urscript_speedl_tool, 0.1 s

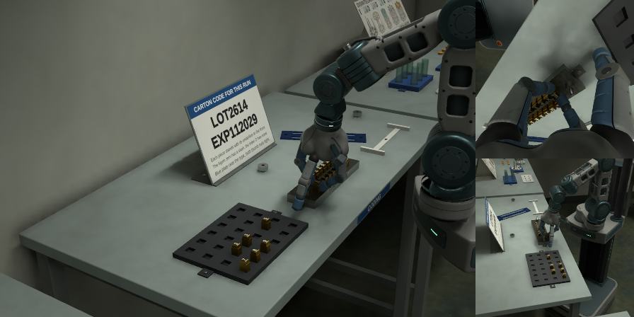R 169 657 1275, -8 98 19, -83 -17 53, 9, tips 0 -13 155, 97 0 156, 0 15 156, -97 0 156. Base. Camera 1604, -1 42 91, 100 3 0

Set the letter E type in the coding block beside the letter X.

speedl(in_tool([-0.013, 0.018, 0.009, 0.36, 0.06, -0.01]), a=5)
rq_move(255)
set_thumb([0.000, 0.000, 0.000])
set_index([0.000, 0.000, 0.000])
set_middle([0.000, 0.000, 0.000])
set_ring([0.000, 0.000, 0.000])
set_base([0.000, 0.000, 0.00])
